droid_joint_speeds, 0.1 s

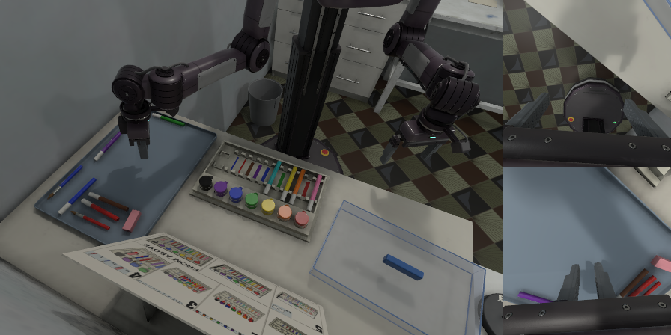R joints 5 9 50 90 45 -91 -12, 305 -614 77, 10 -15 -98, 99 12 8, 21. L joints 1 -6 -12 103 -22 -106 33, 433 95 99, 0 0 -100, 0 -100 0, 110. Torso joints 829. Base. Camera 813 -396 670, -57 10 -82, 14 99 2

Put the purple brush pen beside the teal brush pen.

[0.30, 0.41, 0.19, -0.64, 0.85, 0.07, 0.90, 0.81, -0.01, 0.00, 0.01, 0.01, 0.00, 0.00, 0.00, 0.00, 0.001, 0.000, 0.000, 0.00]
